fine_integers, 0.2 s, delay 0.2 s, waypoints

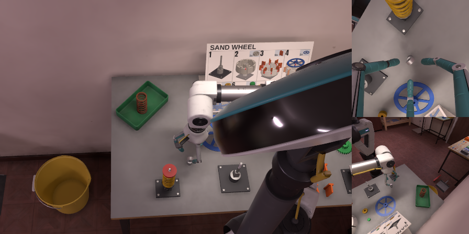R 436 -141 97, -1 0 -100, 99 -17 -1, 57, tips 0 -35 199, 30 17 199, -30 17 200. Base. Camera -70 228 1415, 44 -25 -87, -40 -91 6
43576,-14104,9747,-23991,-20241,80,5663,0,-3455,19922,3010,1735,19936,-3024,1731,19966,0,0,0

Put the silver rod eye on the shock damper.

43541,-14078,6915,-23397,-20996,-17,5629,0,-3459,19918,2980,1752,19940,-3049,1738,19967,8,12,1
